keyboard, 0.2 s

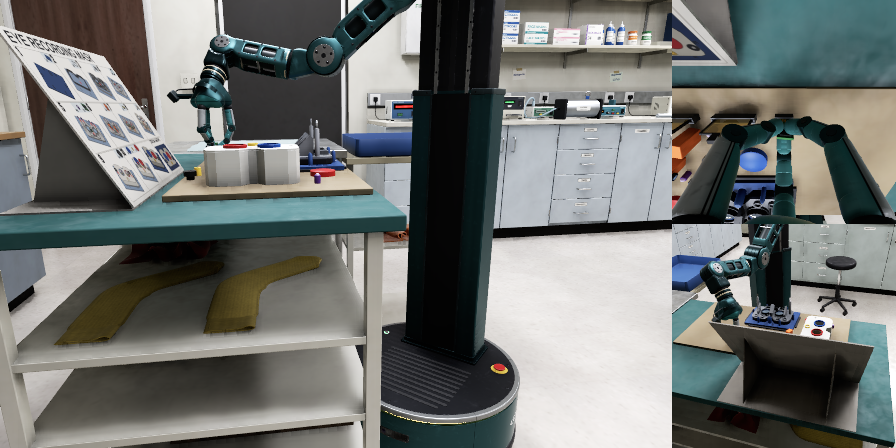R -312 93 1161, 0 100 0, 37 0 93, 5, tips 0 -10 152, 8 5 150, -12 7 152. Base. Camera 1014, 0 26 97, 100 1 0

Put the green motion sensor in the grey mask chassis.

> r24 x5
